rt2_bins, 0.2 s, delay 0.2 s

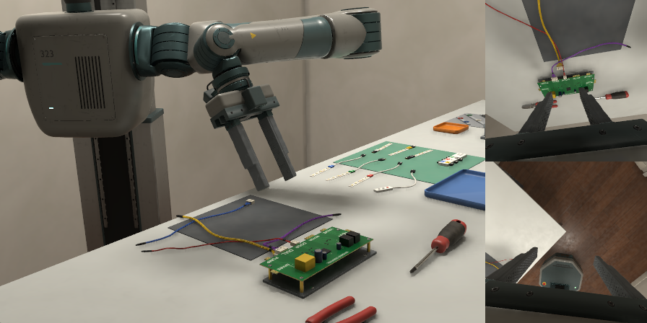R 650 30 292, 0 0 -100, 0 -100 0, 128. L 468 516 140, 30 42 -86, -81 59 0, 60. Camera 1461 634 473, -94 -17 -29, -16 99 -4

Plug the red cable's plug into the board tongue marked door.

0 128 128 128 128 128 128 0 128 128 128 128 128 128 135
